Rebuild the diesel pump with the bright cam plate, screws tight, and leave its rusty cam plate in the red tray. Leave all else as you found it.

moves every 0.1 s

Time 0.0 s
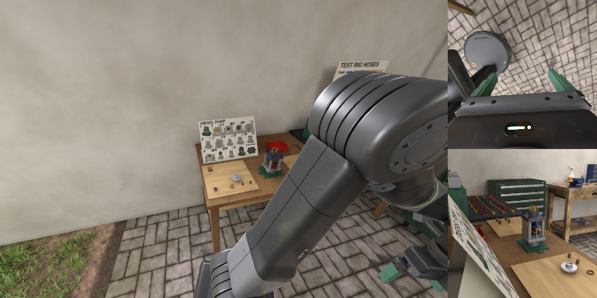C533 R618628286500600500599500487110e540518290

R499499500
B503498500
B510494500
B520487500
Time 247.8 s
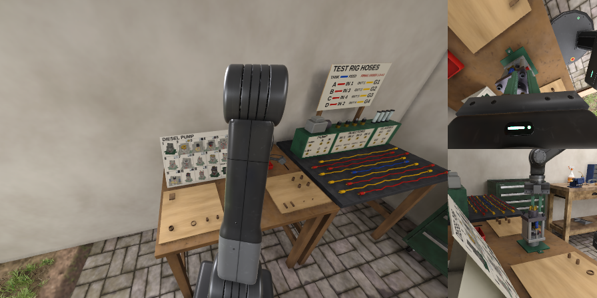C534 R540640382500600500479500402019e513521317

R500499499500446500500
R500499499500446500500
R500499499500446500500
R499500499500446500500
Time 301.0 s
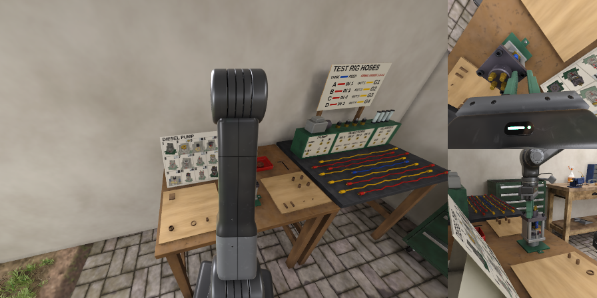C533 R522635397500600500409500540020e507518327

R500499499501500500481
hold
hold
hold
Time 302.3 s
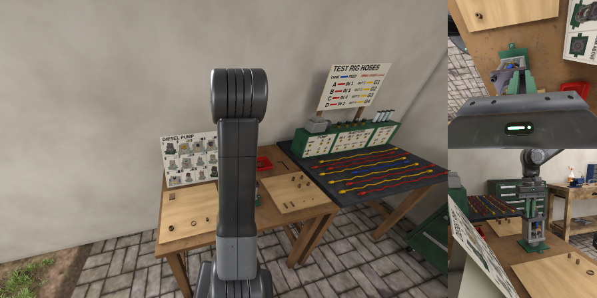C533 R522635397500600500492500600012e507518326

R500500499500554501500
R500500499500554501500
R500500499500554500500
R500500499500553500500
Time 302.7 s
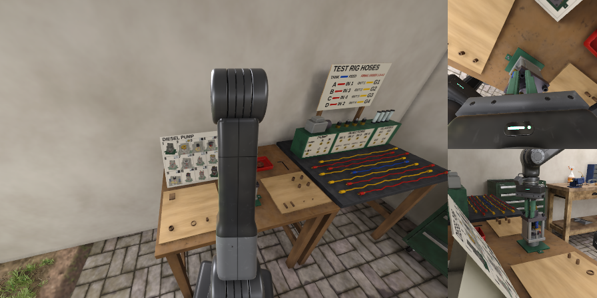C533 R522635397500600500569500573012e507518326

R500500499500553500500
R500500499500554500500
R500500499500554500500
R500500499500554501500
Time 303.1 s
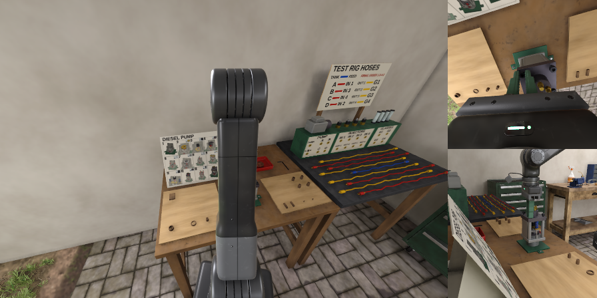C533 R522635396500600500600500499012e507518326

R500500499500554501500
R500500499500554500500
R500500499500554500500
R500500499500554500500
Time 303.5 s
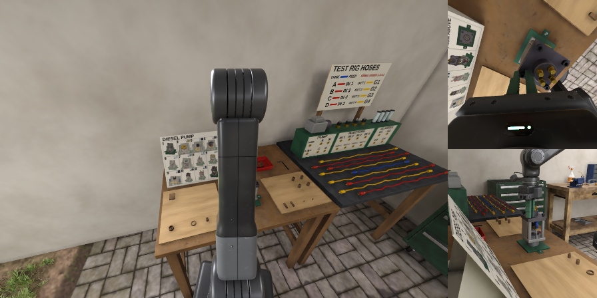C533 R522635396500600500566500425012e507518326

R500500499500553500500
R500500499500553500500
R500500499500554500500
R501500499500554500500
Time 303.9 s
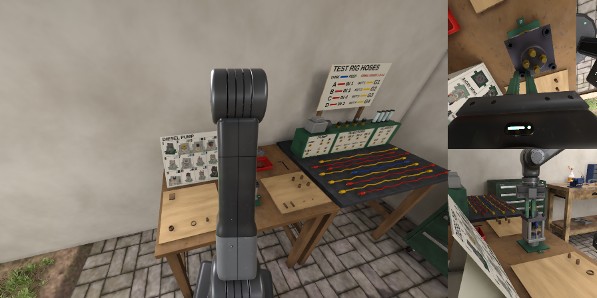C533 R522635397500600500490500401012e507518326

R501500499500554500500
R500500499500554500500
R500500499500554500500
R500500499500541500515
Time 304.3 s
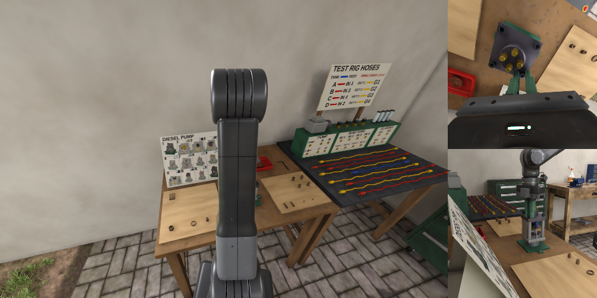C533 R522635397500600500419500441012e507518326

R500500499500519500507
hold
hold
R500499499500487500500
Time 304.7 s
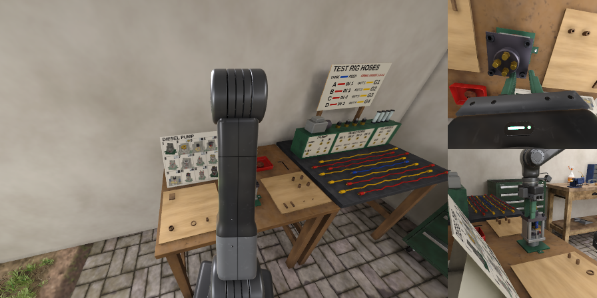C533 R522635397500600500411500455027e507518327

R500499499500466500500
R500499499500451500500
R500499499500446500500
R500499499500446500500
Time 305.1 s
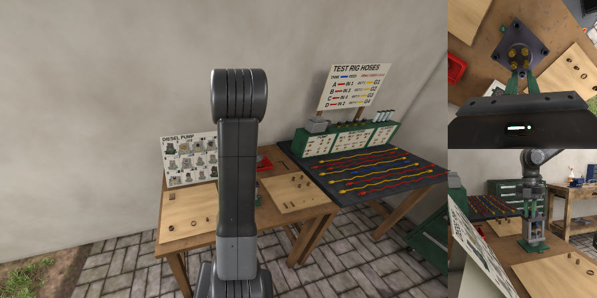C533 R522635396500600500457500410019e507518326

R500500499500446500500
R500500499500446500500
R500499499500447501500
R500499499500447501500
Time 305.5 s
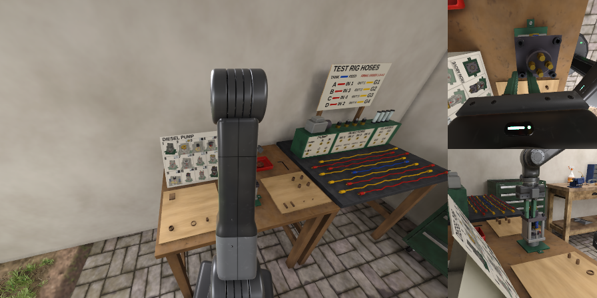C533 R522635396500600500528500404019e507518326

R501500500500446500500
R500500500500446500500
R500499499500446500500
R500499499501446500500
